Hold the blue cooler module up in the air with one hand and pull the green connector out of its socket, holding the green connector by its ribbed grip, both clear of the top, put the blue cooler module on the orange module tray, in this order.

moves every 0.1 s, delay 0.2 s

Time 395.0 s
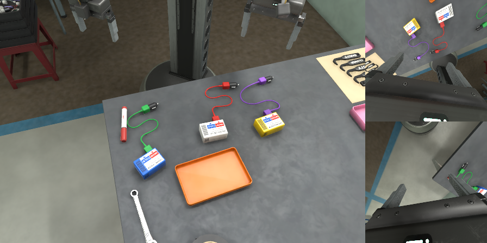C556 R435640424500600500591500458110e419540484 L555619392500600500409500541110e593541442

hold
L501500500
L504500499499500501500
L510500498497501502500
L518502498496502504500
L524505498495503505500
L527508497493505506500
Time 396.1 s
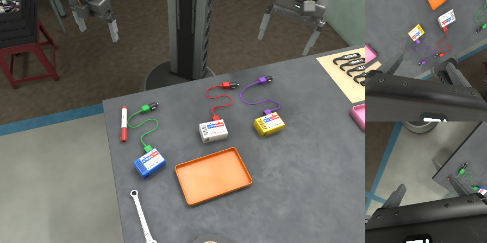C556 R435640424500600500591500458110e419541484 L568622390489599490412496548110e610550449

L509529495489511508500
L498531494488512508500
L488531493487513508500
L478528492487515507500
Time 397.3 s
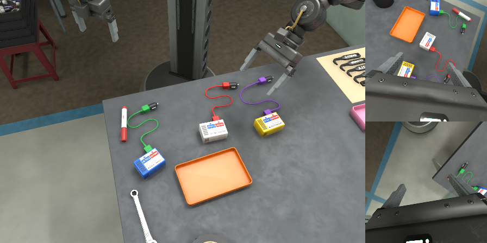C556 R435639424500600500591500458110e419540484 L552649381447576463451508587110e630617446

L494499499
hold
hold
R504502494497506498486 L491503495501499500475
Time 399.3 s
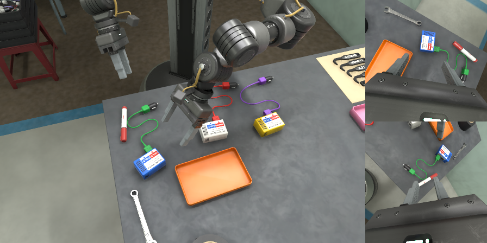C556 R459651389527581447481451415038e403569469 L492663346455583468445502583085e570616404

R519506476496518477500 L470525480502496499500
R514505479497515480500 L480523486502497499500
R511504485497511484500 L489518493
R507502492498506491500 L496510498
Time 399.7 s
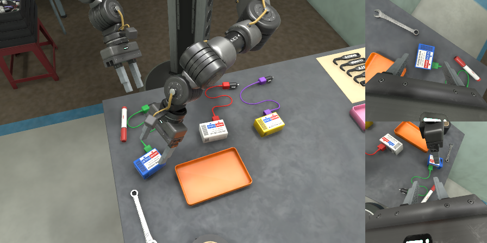C556 R466654378533567434443459429038e401583464 L477672337459586469441500580085e547615402

L500504500500499500500
hold
hold
L496508496
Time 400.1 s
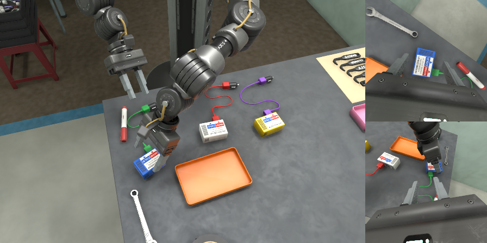C556 R469655374535561429430467437038e401590463 L474677335460587470439500580085e540616403

L492516493
L489521492
L490521492
L492519494
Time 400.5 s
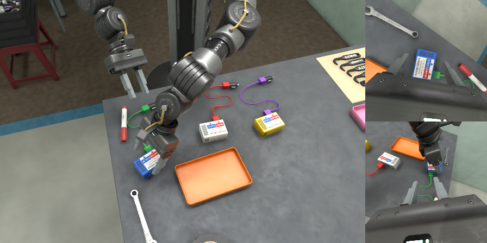C556 R469655374535561429430466437038e401590463 L473680333460587470439500579085e536617403

L494512495
L497505497
hold
hold
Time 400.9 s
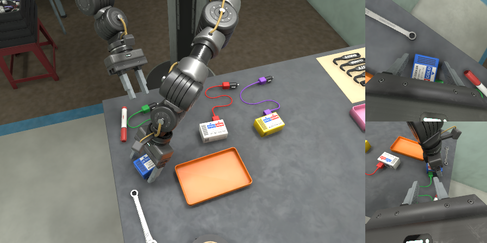C556 R469655374535561429430466437038e401590463 L469688331460587470439499579085e521618407

L500500500500500500460
L500501500500500500460
L499500500500500500460
L500500501500500500460e505501499
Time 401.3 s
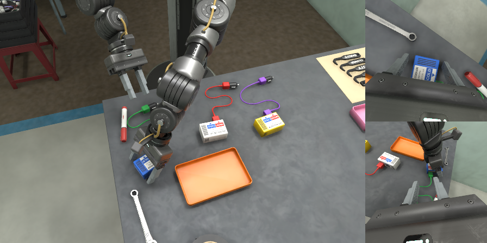C556 R469655374536561429430466437038e401590463 L469688330460587470439500579085e519617408

L500499500500500500460e505500498
L501500500500500500490e502500498
L500500500500501500490
L500500500500500500490
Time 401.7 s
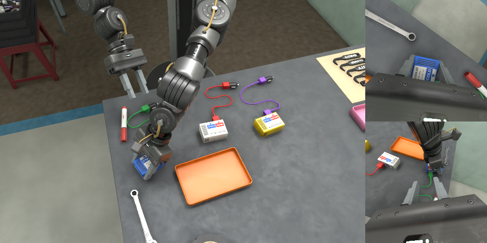C556 R469655374536561429430466437038e401590463 L469688330460587470439500579055e520617407

hold
hold
hold
hold
